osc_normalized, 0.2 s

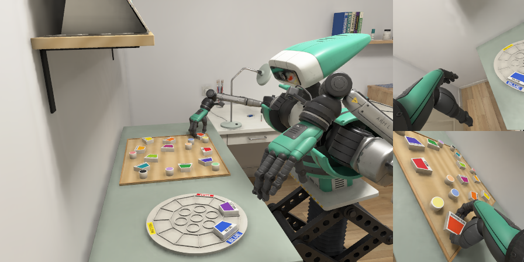R 366 -628 26, 0 0 -100, 86 50 0, 41, tips 15 19 124, 24 74 125, 6 74 125, -10 40 63, -21 40 58. L 336 386 256, 0 0 -100, -96 -29 0, 96, tips 15 12 123, 21 -106 124, 4 -106 125, -13 -107 122, -28 -104 102. Base. Camera 585 939 570, -12 -94 -32, -99 14 -2

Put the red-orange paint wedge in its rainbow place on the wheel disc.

[-0.001, 0.001, 0.029, 0.000, 0.000, 0.000, 0.47, 0.001, 0.020, -0.005, -0.004, -0.024, -0.006, -0.005, -0.022, -0.005, 0.000, 0.000, -0.017, 0.001, 0.000, -0.009, 0.000, 0.000, 0.000, 0.000, 0.000, 0.000, -1.00, 0.000, 0.000, 0.000, 0.000, 0.000, 0.000, 0.000, 0.000, 0.000, 0.000, 0.000, 0.000, 0.000, 0.000, 0.000, 0.000, 0.000, 0.000]
